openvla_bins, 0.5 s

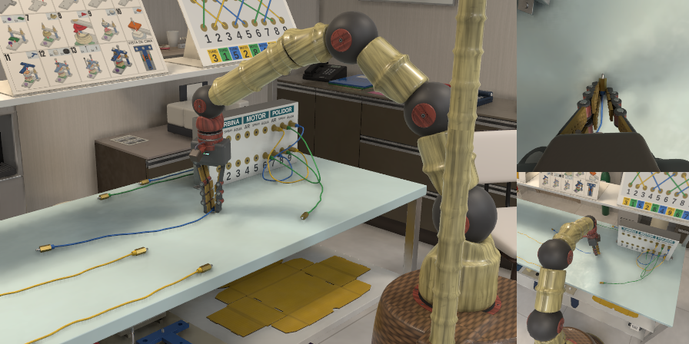R -117 84 1794, 2 92 38, 93 12 -34, 13. Base. Camera 1467, 0 -95 -30

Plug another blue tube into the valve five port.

133 105 130 130 118 125 1 128 128 128
